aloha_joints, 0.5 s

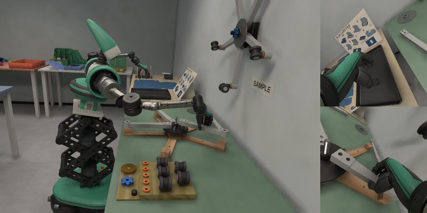R joints 66 69 -39 59 111 -72 -63, 581 -515 103, 14 10 -99, 74 65 17, 26, tips 15 25 124, 21 66 125, 4 66 126, -13 65 122, -27 63 109. L joints 48 103 -24 116 94 -61 17, 482 399 207, 0 0 -100, -100 9 0, 44, tips 15 -17 125, 21 -77 126, 4 -76 125, -13 -77 122, -28 -79 109. Torso joints 171. Base. Camera -56 -1528 590, 33 89 -31, 94 -33 6
[0.841, 1.793, -0.423, 2.022, 1.642, -1.057, 0.302, 0.46, 0.015, -0.017, 0.125, 0.021, -0.077, 0.126, 0.004, -0.076, 0.125, -0.013, -0.077, 0.122, -0.028, -0.079, 0.109, 1.145, 1.208, -0.673, 1.024, 1.936, -1.260, -1.094, 0.27, 0.015, 0.025, 0.124, 0.021, 0.066, 0.125, 0.004, 0.066, 0.126, -0.013, 0.065, 0.122, -0.027, 0.063, 0.109, 0.171, 0.000, 0.000, 0.000]

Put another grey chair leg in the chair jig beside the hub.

[0.842, 1.795, -0.424, 2.023, 1.643, -1.055, 0.301, 0.47, 0.015, -0.017, 0.125, 0.021, -0.077, 0.126, 0.004, -0.076, 0.125, -0.013, -0.077, 0.122, -0.028, -0.079, 0.109, 1.114, 1.206, -0.676, 1.034, 1.926, -1.223, -1.099, 0.11, 0.014, 0.046, 0.118, 0.021, 0.055, 0.122, 0.004, 0.060, 0.123, -0.013, 0.060, 0.120, -0.027, 0.063, 0.109, 0.172, 0.000, 0.000, 0.000]
